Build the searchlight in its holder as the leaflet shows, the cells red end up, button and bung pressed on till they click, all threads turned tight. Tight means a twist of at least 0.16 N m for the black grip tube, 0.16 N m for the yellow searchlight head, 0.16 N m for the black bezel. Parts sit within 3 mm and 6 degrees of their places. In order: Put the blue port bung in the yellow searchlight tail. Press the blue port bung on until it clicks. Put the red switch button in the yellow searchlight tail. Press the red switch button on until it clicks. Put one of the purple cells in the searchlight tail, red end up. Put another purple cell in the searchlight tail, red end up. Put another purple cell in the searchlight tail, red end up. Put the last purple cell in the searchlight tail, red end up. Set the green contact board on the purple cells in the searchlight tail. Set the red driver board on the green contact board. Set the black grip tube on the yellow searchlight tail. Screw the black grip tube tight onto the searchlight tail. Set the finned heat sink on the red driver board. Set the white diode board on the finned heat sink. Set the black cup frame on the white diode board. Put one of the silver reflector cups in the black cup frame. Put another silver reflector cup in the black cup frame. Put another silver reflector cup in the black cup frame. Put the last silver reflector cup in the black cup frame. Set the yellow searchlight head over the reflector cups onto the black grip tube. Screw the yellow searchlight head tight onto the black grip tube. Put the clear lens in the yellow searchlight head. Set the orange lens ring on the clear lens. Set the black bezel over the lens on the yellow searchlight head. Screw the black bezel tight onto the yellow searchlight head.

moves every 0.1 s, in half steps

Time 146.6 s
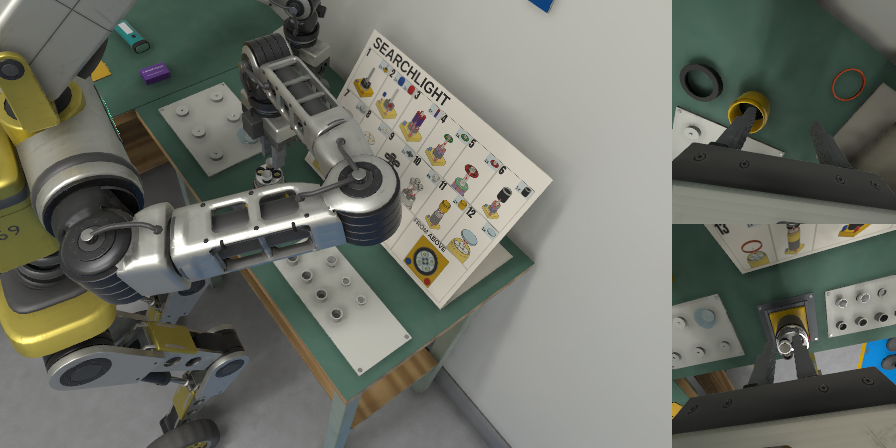C555 R484680406500600500559500419024e516623341 L493699472500600500579500439075e425632490

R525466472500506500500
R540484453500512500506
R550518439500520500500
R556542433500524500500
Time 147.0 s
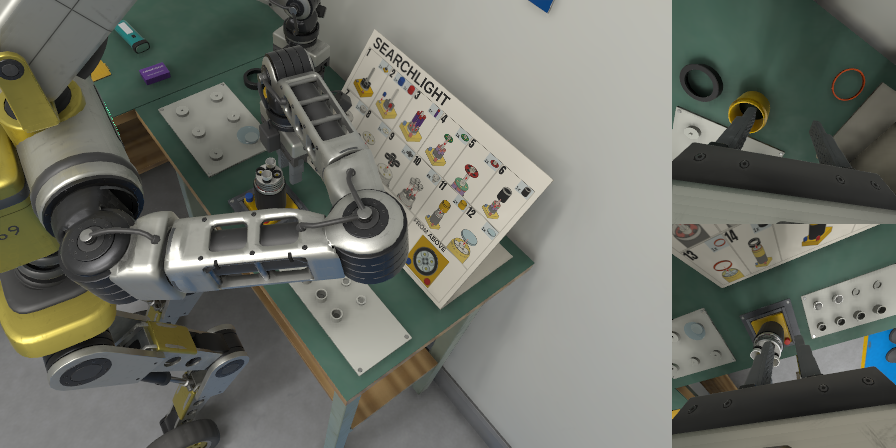C555 R493680395500600501549501413030e517623329 L493699472500600500579500439075e425632490

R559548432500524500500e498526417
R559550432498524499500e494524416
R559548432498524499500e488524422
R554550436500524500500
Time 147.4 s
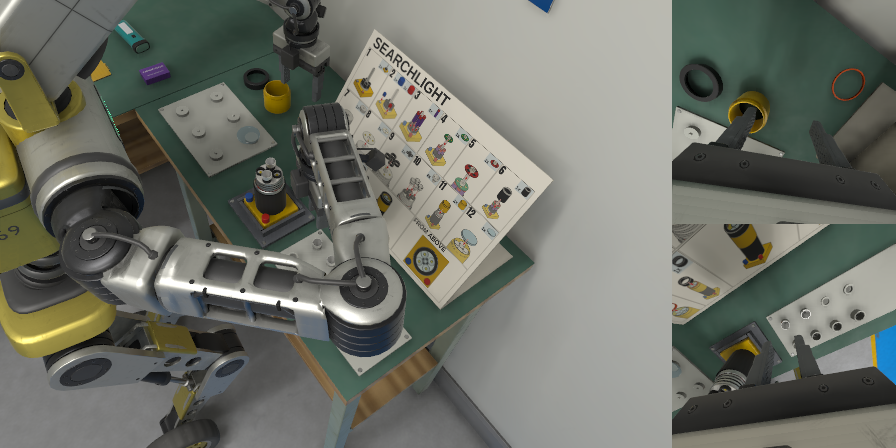C555 R506691380500600500532500405030e515629311 L493699472500600500579500439075e425632490

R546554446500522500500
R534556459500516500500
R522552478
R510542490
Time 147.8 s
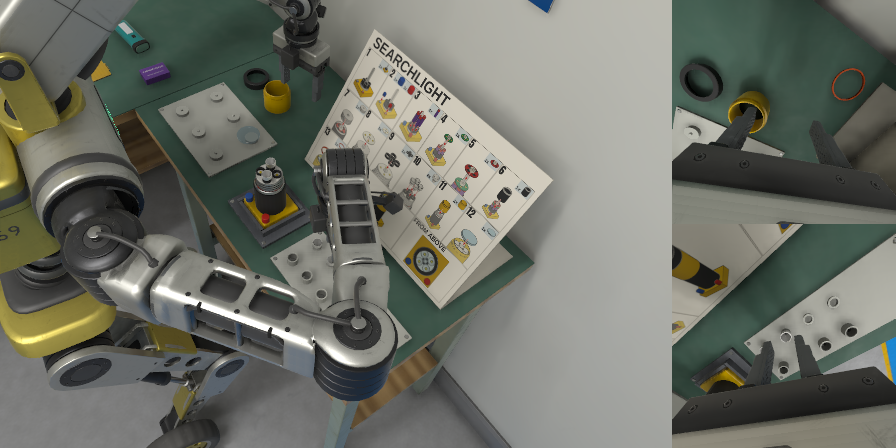C555 R512703372500600501523501403030e513635301 L493699472500600500579500439075e425632490

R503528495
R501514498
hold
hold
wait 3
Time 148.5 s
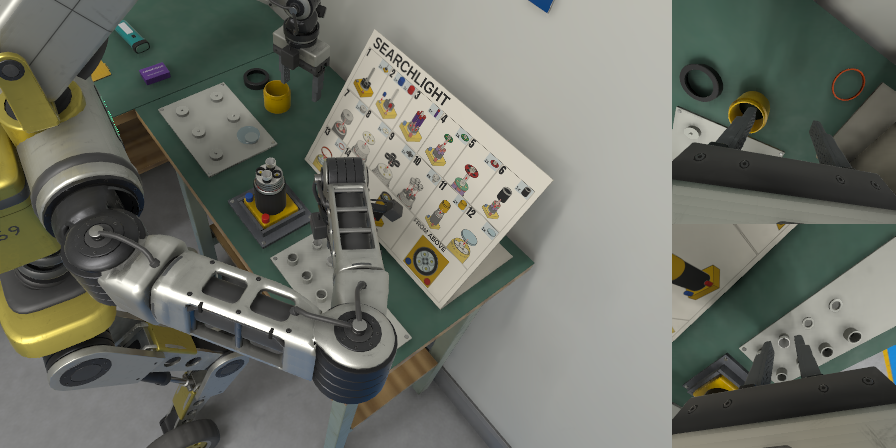C555 R512706372500600500523500403030e513637301 L493699472500600500579500439075e425632490

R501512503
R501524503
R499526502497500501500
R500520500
